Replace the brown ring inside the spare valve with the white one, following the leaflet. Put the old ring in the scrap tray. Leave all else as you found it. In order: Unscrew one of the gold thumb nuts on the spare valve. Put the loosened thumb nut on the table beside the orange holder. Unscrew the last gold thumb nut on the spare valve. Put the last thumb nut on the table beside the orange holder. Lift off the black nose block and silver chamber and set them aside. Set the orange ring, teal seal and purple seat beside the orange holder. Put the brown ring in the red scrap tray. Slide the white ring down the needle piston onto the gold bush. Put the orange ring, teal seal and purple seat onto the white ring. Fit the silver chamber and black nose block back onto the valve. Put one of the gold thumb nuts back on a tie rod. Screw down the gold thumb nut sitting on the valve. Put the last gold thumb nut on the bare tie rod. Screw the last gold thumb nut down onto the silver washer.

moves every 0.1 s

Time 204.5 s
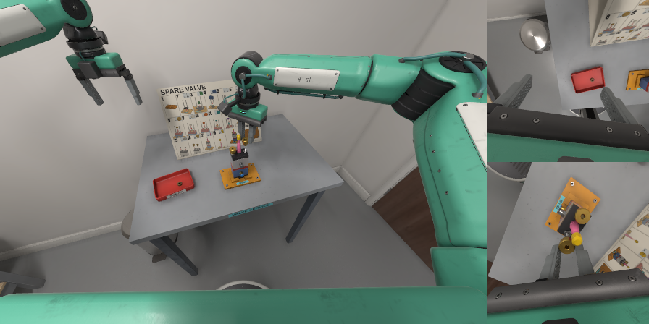C546 R500587358499600499414500551024e588529326 L401559370500600499600500502110e361520288

R500504499
R501504499
R501504499
R501504499
R501504498500499500500
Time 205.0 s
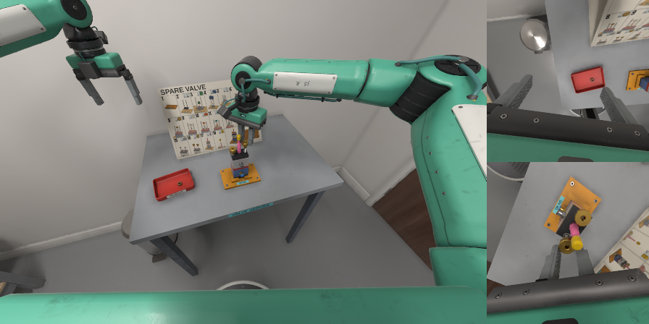C546 R500590358499600499414500551024e588530326 L401559370500600499600500502110e361520288

R501504499500496500500
R501503499500491501500
R500504499500487501500
R500503499500487500500
R500503499500492500500
